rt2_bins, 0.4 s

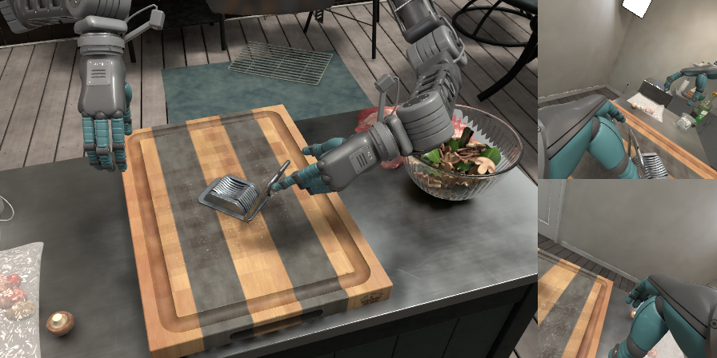R 604 -301 232, 0 0 -100, 100 -6 0, 76, tips 15 2 125, 21 92 125, 4 93 125, -12 93 122. L 618 -29 170, -48 -69 -53, -82 58 -1, 67, tips 15 9 124, 16 -102 125, 6 -44 74, -10 -40 66. Base. Camera 1264 -145 723, -75 8 -66, 11 99 0

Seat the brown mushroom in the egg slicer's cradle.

0 173 92 90 128 127 106 98 128 132 127 128 123 128 128 122 128 128 125 128 129 164 137 171 98 125 80 128 128 128 128 128 128 128 128 128 128 128 128 128 128 128
